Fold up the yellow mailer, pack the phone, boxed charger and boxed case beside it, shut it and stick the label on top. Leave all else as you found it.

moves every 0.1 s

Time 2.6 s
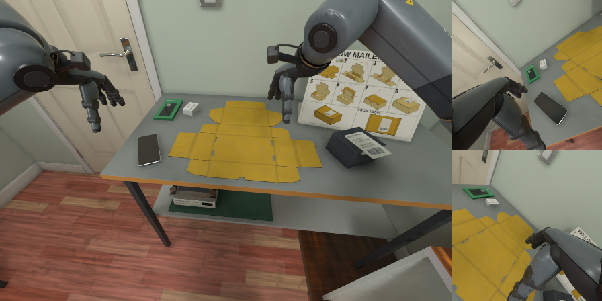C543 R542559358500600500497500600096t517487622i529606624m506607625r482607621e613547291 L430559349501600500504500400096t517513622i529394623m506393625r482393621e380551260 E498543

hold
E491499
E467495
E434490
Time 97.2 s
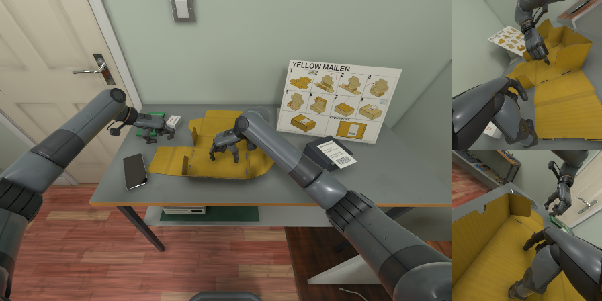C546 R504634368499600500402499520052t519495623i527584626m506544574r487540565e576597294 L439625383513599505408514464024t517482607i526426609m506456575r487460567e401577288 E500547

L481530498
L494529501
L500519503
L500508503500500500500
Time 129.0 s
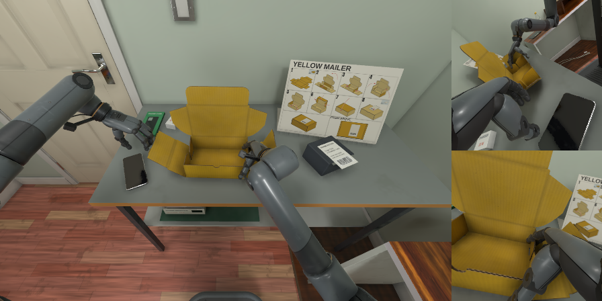C547 R523627355461591516524494597096t517481618i529610621m506617621r482606621e572622250 L427613364510600500400510501050t517488624i526421625m506420625r485421621e393569281 E500547

L528493498500500492500t500492499i500505499m500502499
L528490499500500492500t501484498i499509499m500504499
L528491499500500492500t500499500i500499500m500501500
L528493499500500491500m500499501
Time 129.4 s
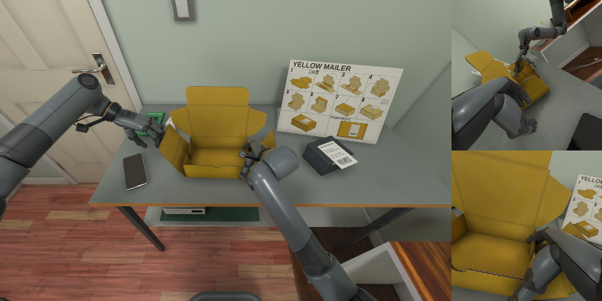C547 R523627356461591516524494597096t517481618i529610621m506617621r482606621e572622250 L440610364522598500402522501035t518477623i526427624m506423624r485421621e394571281 E500547

L528495499500500492500
L529497498500500493500i500498500m500497501e503505502
L533499499500501494500m500495501e504505503
L535502499499501495500m500492501
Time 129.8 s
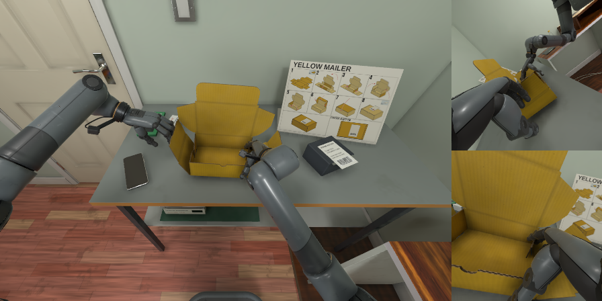C546 R525627356463591516527494596096t517481618i530615619m506620619r482606621e572622251 L451606364534594501406534501044t517485624i526422625m506426625r485421621e395574282 E500547

L536505499499501496500m500492500
L537510499498501498500m500491500
L537516499498501501500
L528512500m500495500
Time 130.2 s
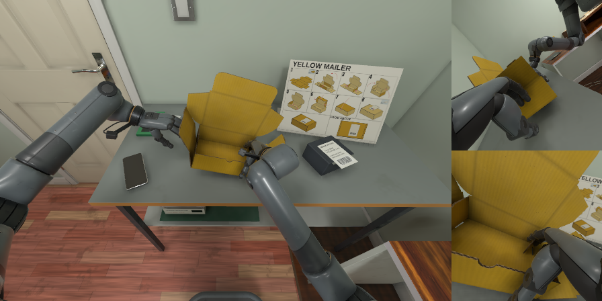C547 R524626355461591515526495596096t517481618i530612620m506614621r482606621e571622251 L464608363542591500409542501048t517485624i526422625m506420625r485421621e398578283 E500547

L521515500503500503500
L517520500506501504500m500496500
L516523501508501506500
L515524503510500507500m500492501
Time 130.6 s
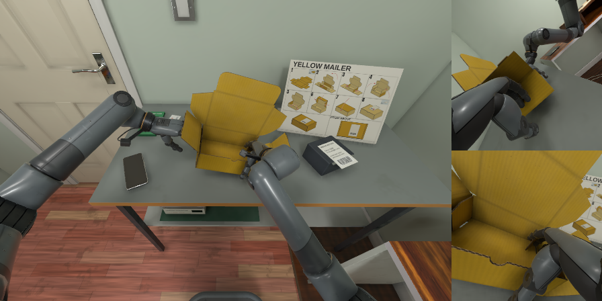C546 R525627356462591516527495596096t516481618i530616618m506614621r482606621e572622250 L470614364539592508408539503044t517485624i526421625m506427623r485421621e399581282 E500547

L513524503513500507500m500488502e499504495
L511520502512500506500m500485503
L510514500507501505500m500483503
Lm500481503r500497500
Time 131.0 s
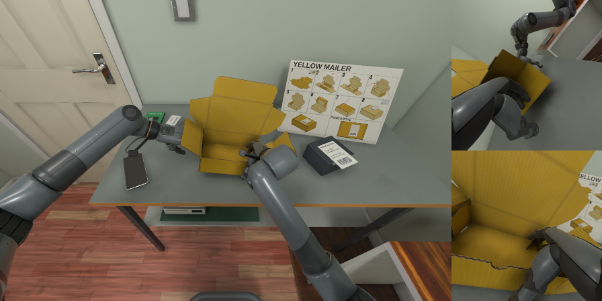C546 R526628356464592515529496596096t516481618i530618617m506616620r482606621e572622251 L471621365534591523406533508042t517485624i526422625m506430623r485424621e398583279 E500547

Lm500479503
Lm500478503r500496500
Lm500477502
L508503499502501503500t500495500i500504500m500495502r500503500
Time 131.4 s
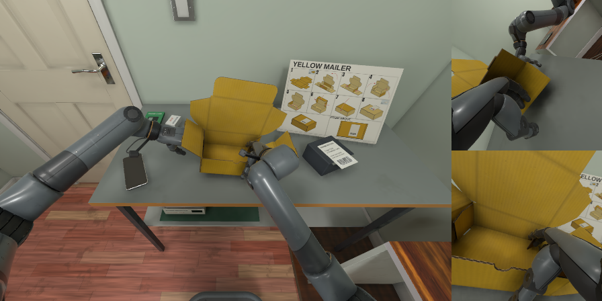C547 R525627356462591515528495596096t516481618i531619617m506612622r482606621e571622250 L472622365533592523406532508044t517485624i526422625m506426624r485421621e398583279 E500547

L508505501508500504500t500494500i500505500m500502501
Rt500497498i500503498m500504497r499510495 L503506504513499505500t500494500m500505499
L501506504516499504500t500495500i500505500m500505499r500505500
Rm500504498 L500503503512499503500t500495500i500505500m500507499r500505500
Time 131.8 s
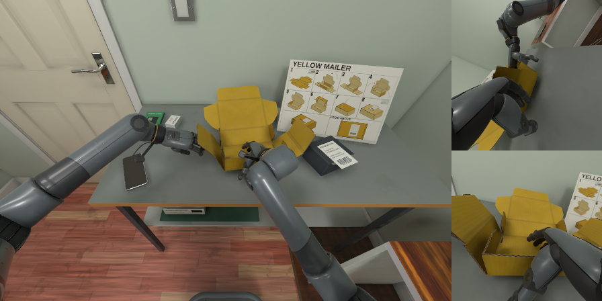C547 R523628355461591514524495597096t517479617i530614619m506614620r481613617e572622250 L474624367528588539404525512037t517479624i526427625m506423625r485426621e397585276 E500547

Li500505500m500506500r500505500
Rt500499500 Lt500496500i500505500m500506500r500505500
Lt500495500i500505500m500505500r500505500
Li500505500m500506500r500505500
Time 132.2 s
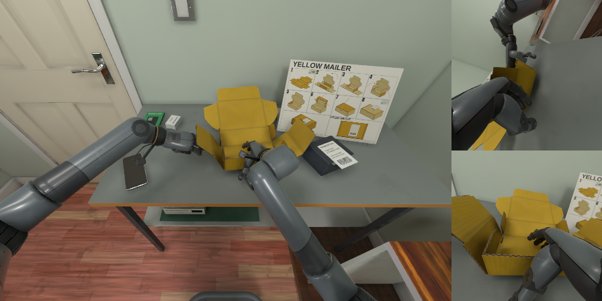C547 R523628355460591514524495597096t517478617i530615618m506616620r481616616e572622250 L474624367527587542404523512025t517474624i525433625m506431625r486433621e396585275 E500547

L500500500502500500500t500495500i500505500m500506500r500505500
L501501500504499500500t500495500i500505500m500505500r500505500
L501503502509498502500t500495500i500505500m500506500r500505500
L500505503514497505500t500495500i500505500m500506500r500505500
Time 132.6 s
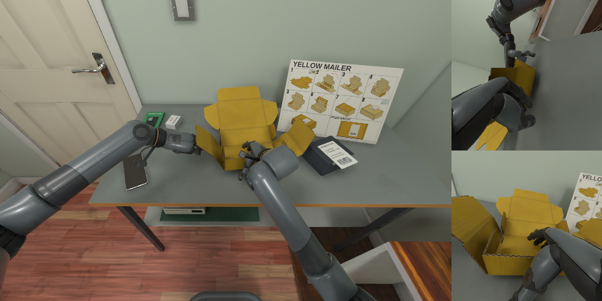C547 R523628355460591514524495597096t517478617i530615618m506616620r481616616e572622250 L474625368525584549403521513013t517468624i525439625m506438625r486439621e396586274 E500547

L499506503516496505500t500495500i500505500m500506500r500505500
L499506502515496505500t500495500i499505500m500506500r500505500
L499505501509496505500t500494500i499506500m500506500r500505500
L499504500503496504500t500494500i500505500m500505500r500505500
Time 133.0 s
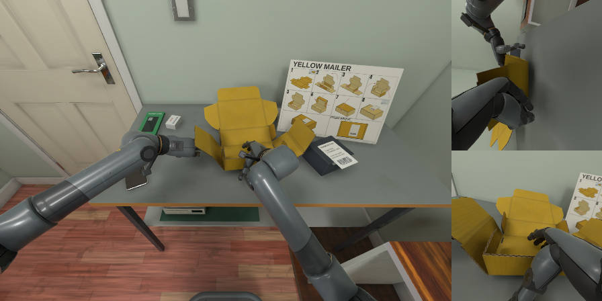C547 R523628355460591514524495597096t517478617i530615618m506616620r481616616e572622250 L473627369515574566401511510000t517462624i524445625m506446625r487445621e394587269 E500547

L499503500501496504500t500495499i500503499m500502499
L499503500501496504500t501485495i499509497m500505498
L497503500500497503500t502481492i499511495m500506497r500501500
L496502500i499512496
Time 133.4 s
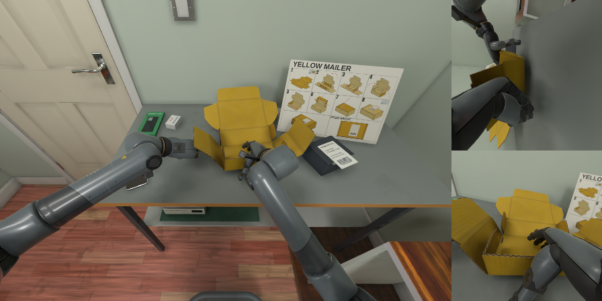C547 R523628355460591514524495597096t517478617i530615618m506616620r481616616e572622250 L472628370507574567400506505000t516457623i524448625m506449624r487448621e395589268 E500547

L496501500500501499500t502493498i500506498m500502499
L496501500500502498500t501499500i500502500m500501500
L496500500500503496500t501500499i500502499m500501500
L496499500500504495500t500499499i500501499m500500499
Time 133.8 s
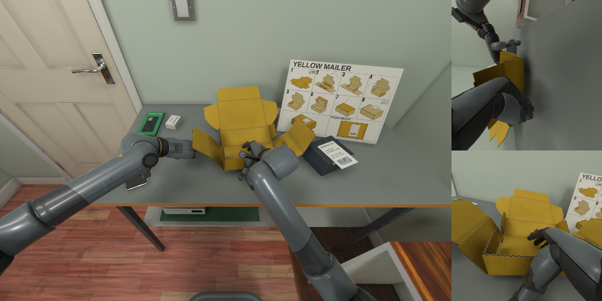C547 R523628355460591514524495597096t517478617i530615618m506616620r481616616e572622250 L470628370512574567401509507000t516458624i524448625m506449625r487448621e393587268 E500547

L496499500500504496500m500500499
L497499500500504497500t500496499i500502499m500501500
L498499500500503497500m500501500
L499499500e499497501
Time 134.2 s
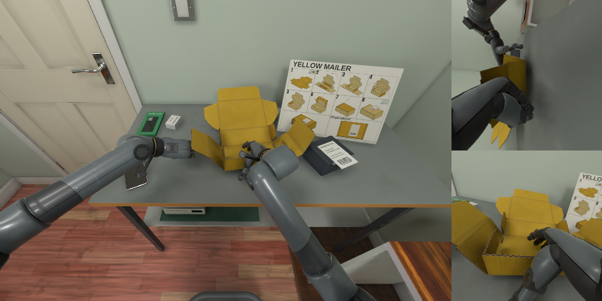C547 R523628355460591514524495597096t517478617i530615618m506616620r481616616e572622250 L469628370519573566402514513000t516458623i524447625m506449625r487448621e393586267 E500547

L500499500500501499500
hold
L500500500
hold
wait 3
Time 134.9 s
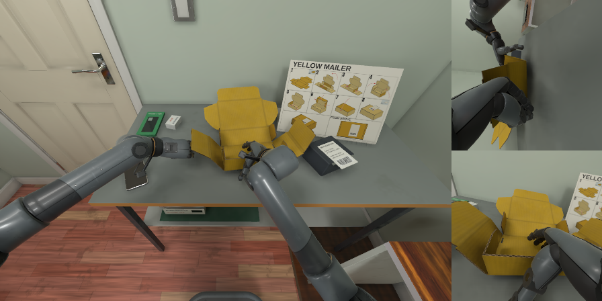C547 R523628355460591514524495597096t517478617i530615618m506616620r481616616e572622250 L469628370520572566402515514000t516458623i524447625m506449624r487448621e392586268 E500547

L501499499
hold
L500500499
hold
hold
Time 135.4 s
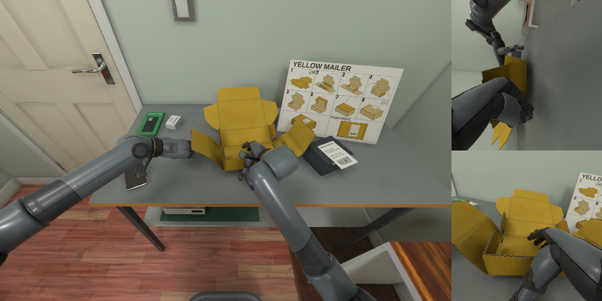C547 R523628355460591514524495597096t517478617i530615618m506616620r481616616e572622250 L469628369520572566402515514000t516458623i524447625m506449624r487448621e392586267 E500547

R505502501499497496500t500505503i499494503m500494503r500496503 L494490499t500501500i500499501m500497501r500496501
R509504502498494492500 L488480499499499500500t500518502i501483503m500481503r498482503
R511504502498493491500t500504502i499494503m500495503r500496503 L487474499496498500500t500531502i503467502m500463502r497465501
R511505502498493491500t500500499i500496503m500495503r501495503 L489472499493497501500t501538500i503466500m500462499r497464499
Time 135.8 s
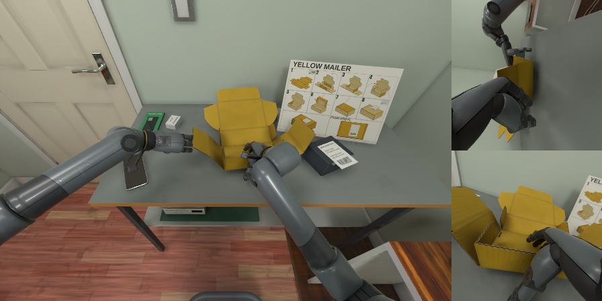C547 R527630356470595509515496599096t517483619i529609621m506611623r482612619e575621253 L465619369519575563402516511037t516479625i526425628m506424628r485424624e390582267 E500547

R511505502498493491500t500498499i500497502m500495502r501494503 L495473498489495501500t501529498i502478498
R511505503499493491500t500498499i500496502m500495501r501494502 L499475499486493501500i501486497m500488497r499487498
R511505502499493491500t500498499i499495502m500495500r501494501 L502478500484493502500t500507499m500495499
R511505502498493491500m500494500 L503480500484493501500
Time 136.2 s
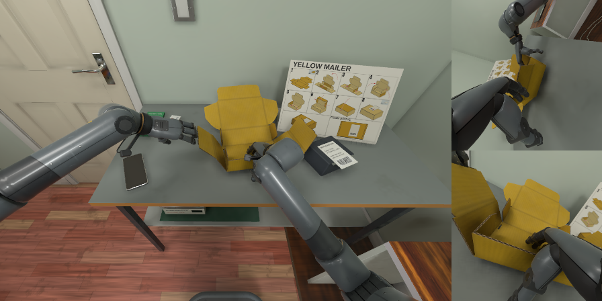C547 R532632356482598504504496600096t517480618i529605624m506604624r482605621e580618257 L464609368512587547401514498078t517501623i528406625m506406624r483405621e389574271 E500547

R511504502498494492500m500494500r500495500 L503481500484493501500
R511502501499495494500i500496501m500494501r500495500 L503482500485493501500
R510500500500496495500t500499500i500495501m500494501r500496500 L505481500485493502500
R510500500500496495500i500495500m500495500r500495500 L507481500484493502500
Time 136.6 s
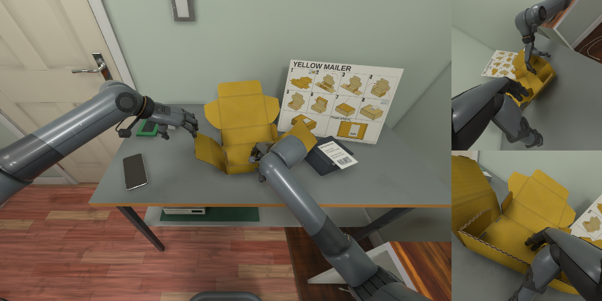C547 R538633357492600502496498600096t516479617i528599625m506597625r483599621e584617258 L466601367506596526402510484080t517502624i528406625m506405625r483405621e391569279 E500547

R511500501500496495500i500497500m500496500r500495500 L513482501485493502500
R510500501500496495500t500498499i500497499m500496499r500495500 L518484503485494502500
R509500499501497496500i500496500m500495500r500495500 L521485504486494503500
R507500497501498497500m500495500r500495500 L521488504488495503500e519488524
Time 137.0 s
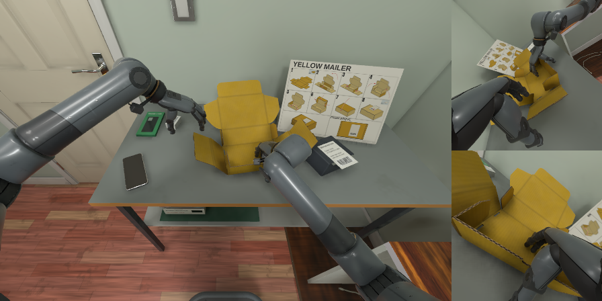C547 R542633356498600502490498599096t516477617i528594625m506591624r483593621e588615259 L474594367501600504404502474080t517502624i528406625m506405625r483405621e399565289 E500547

R504499496501499498500i500495500m500495501r500495500 L514493502493497502500
R502498496m500495500r500495500
R501498496501500500500i500496500m500495500r500495500
R500499497i500496500m500495500r500495500
